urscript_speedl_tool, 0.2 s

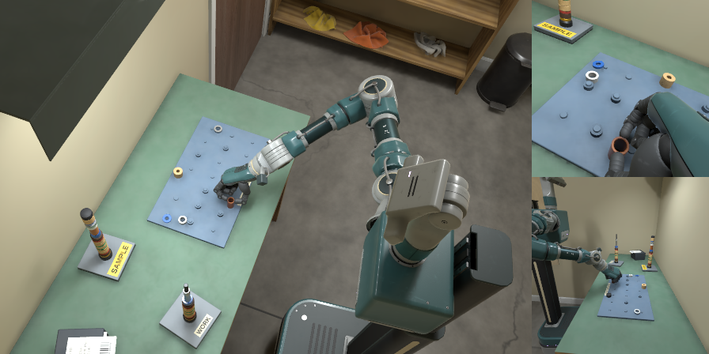R 18 1299 697, -9 91 -39, -97 1 25, 10, tips 17 28 106, 18 62 108, 7 44 74, -10 40 66, -21 39 60. Camera 1332, 8 85 52, 100 -10 0

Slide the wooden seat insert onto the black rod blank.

speedl(in_tool([0.000, 0.000, 0.000, 0.00, 0.00, 0.00]), a=5)
rq_move(228)
set_thumb([0.000, -0.013, 0.000])
set_index([0.002, -0.008, 0.000])
set_middle([0.000, 0.000, 0.000])
set_ring([0.000, 0.000, 0.000])
set_little([0.000, 0.000, 0.000])
